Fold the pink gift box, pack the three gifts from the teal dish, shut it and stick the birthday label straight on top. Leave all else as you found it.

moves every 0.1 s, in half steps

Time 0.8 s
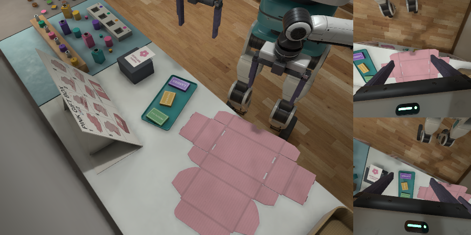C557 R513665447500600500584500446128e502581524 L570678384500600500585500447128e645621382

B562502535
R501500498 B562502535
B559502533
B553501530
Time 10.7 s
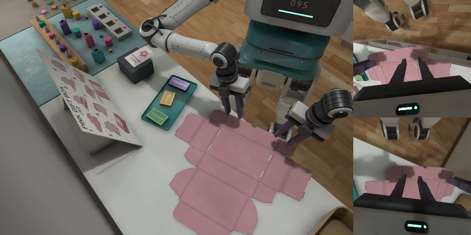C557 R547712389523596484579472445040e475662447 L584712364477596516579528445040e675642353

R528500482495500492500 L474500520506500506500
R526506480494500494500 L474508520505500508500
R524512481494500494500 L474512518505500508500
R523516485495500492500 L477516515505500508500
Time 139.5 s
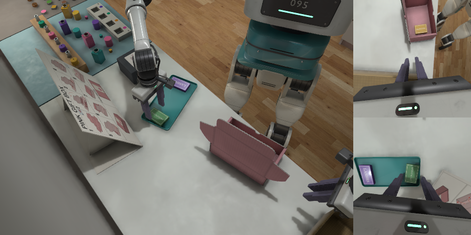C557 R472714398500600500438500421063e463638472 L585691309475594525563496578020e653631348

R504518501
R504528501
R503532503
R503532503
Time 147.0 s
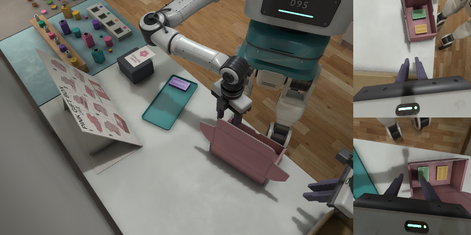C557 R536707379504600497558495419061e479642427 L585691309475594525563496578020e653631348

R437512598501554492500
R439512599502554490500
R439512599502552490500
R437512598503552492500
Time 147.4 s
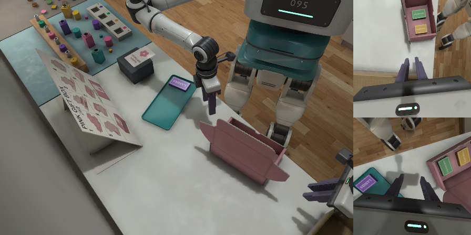C557 R522709400509599494520492402058e466642456 L585691309475594525563496578020e653631348

R437512596503552491500
R439512597503552491500
R437512598503554491500
R437512598504552489500
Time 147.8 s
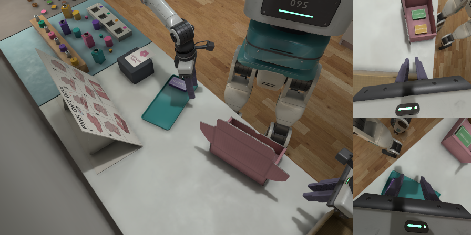C557 R508712422514599491478494403058e465634490 L585691309475594525563496578020e653631348

R440510595504550489500
R443508586503546491500
R457506565505534493500e544460573
R472506541504522495500e529482544
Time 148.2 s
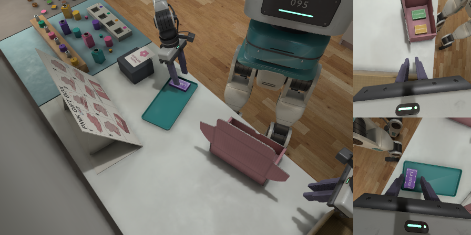C557 R497714438517598489450499414058e475621515 L585691310475594525563496578020e653631348

R487504519
R495502507502504501500
hold
R500500500500500500500
hold
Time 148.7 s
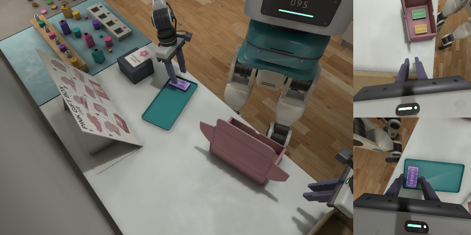C557 R496714440518598488447500415058e477620517 L585691309475594525563496578020e653631348

hold
R500508500500498500497
R500518500
R501526498
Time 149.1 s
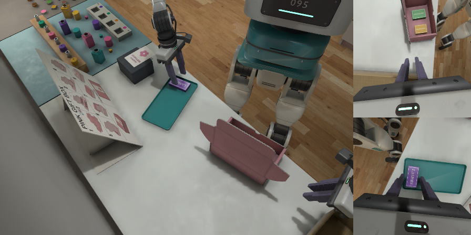C557 R496717440518598489448500415055e476621516 L585691309475594525563496578020e653631348

R501530498500498500500
R500530500
R500526500
R500520500
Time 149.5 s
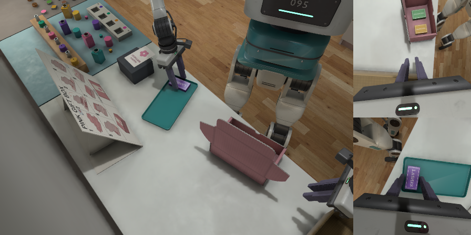C557 R496723440518598489449500414055e474622513 L585691309475594525563496578020e653631348

R500514500
hold
hold
R500502500500500500497
hold
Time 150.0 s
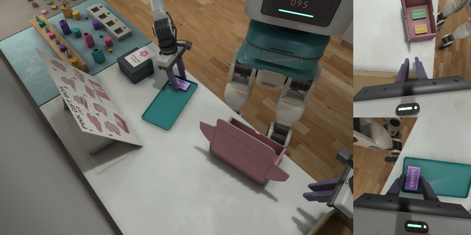C557 R496724440518598489449500414055e474623512 L585691309475594525563496578020e653631348

hold
R500502500500500500497
hold
R498502499497500501497
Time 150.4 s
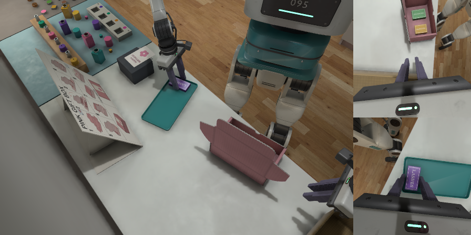C557 R496724440518598490448501414047e473623512 L585691309475594525563496578020e653631348

hold
R498502499500500500497
hold
R498502499499500502497
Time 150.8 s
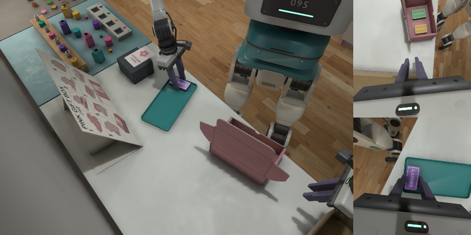C557 R496724440518598490448501414044e473623512 L585691309475594525563496578020e653631348

hold
hold
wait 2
R498492499
R501480498
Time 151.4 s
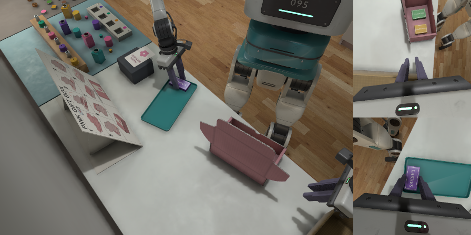C557 R496723440518598489448500414044e474622513 L585691309475594525563496578020e653631348

R504460495500498500500
R509446486500492500500
R524444468499480502500
R540450449501470504500
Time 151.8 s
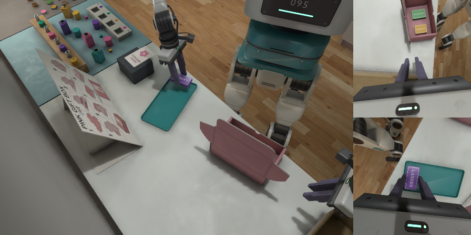C557 R499713436518598490455499411044e474622513 L585691310475594525563496578020e653631348

R553458430501460504500
R562464416501452504500
R567470409501448503500
R568476407501448503500e474542337
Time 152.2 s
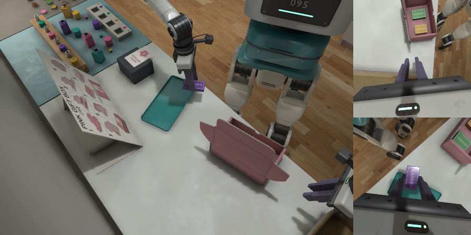C557 R512704419517599497489499401044e464634486 L585691309476594524563496578020e653631348

R569482408501448503500
R569486408502446501500
R571492409501446498500
R569496408499446497500
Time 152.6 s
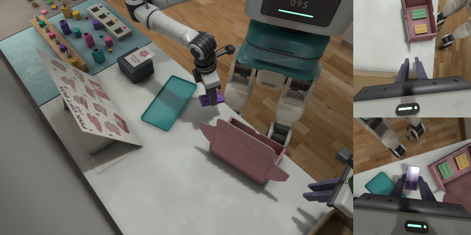C557 R528701399515599506529501404044e467640451 L585691309476594524563496578020e653631348

R569502408501446498500
R569506408501446498500
R568512412499450496500
R561516420499454496500
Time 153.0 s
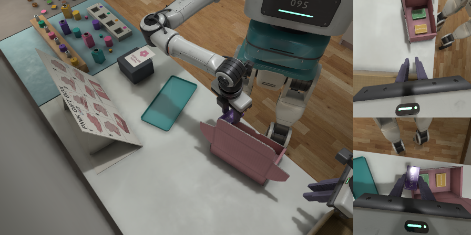C557 R543702379514598514565502424044e482642424 L585691309476594524563496578020e653631348

R545514440499466496500
R529510462499478497500
R513506481
R502502494498498499500
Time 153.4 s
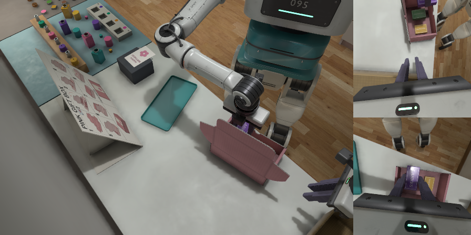C557 R551705370512598517578501438044e492643414 L585691309476594525563496578020e653631348

hold
R500500500498500499500
hold
R500502500
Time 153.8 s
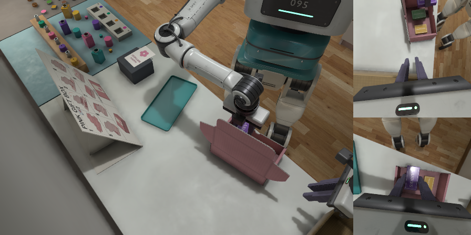C557 R551705370513598516578500438044e491643415 L585691309475594525563496578020e653631348

R498512499
R498526499
R500542500
R500554500
